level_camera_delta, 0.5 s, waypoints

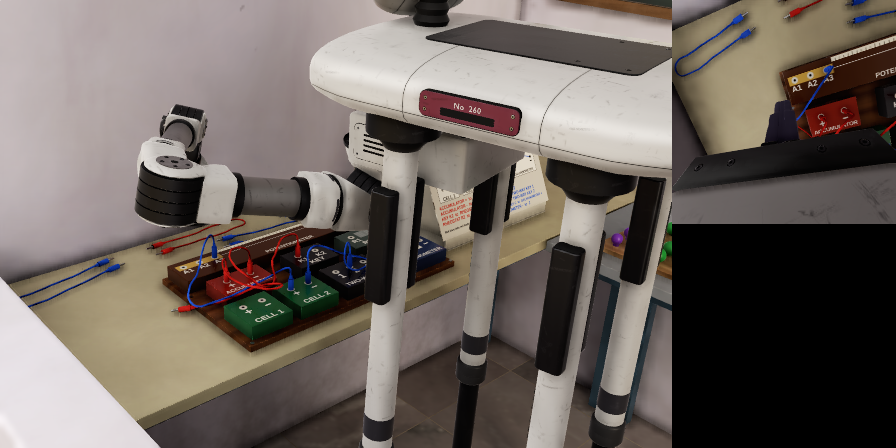R -308 676 1487, -19 94 29, 82 -1 58, 0. Base. Camera 1676, 1 42 91, 100 -3 0

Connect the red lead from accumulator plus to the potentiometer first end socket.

R453571472524438530540
